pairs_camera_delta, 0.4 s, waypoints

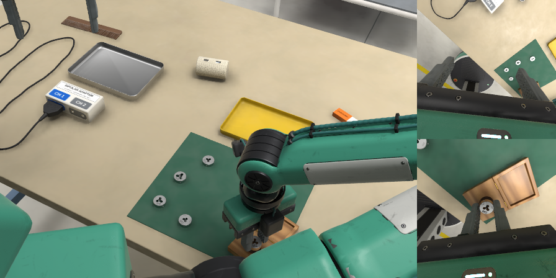R 80 174 854, -1 68 73, 87 -36 35, 24. L -251 -186 813, -1 68 73, 99 -11 12, 110. Camera 784, 1 -68 -73

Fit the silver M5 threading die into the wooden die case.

R: position x=+0 y=+6 z=+6 rotation rx=+0.2 ry=+0.4 rz=+0.3 grip=-24 | L: position x=+0 y=+0 z=+0 rotation rx=+0.1 ry=+0.0 rz=+0.0
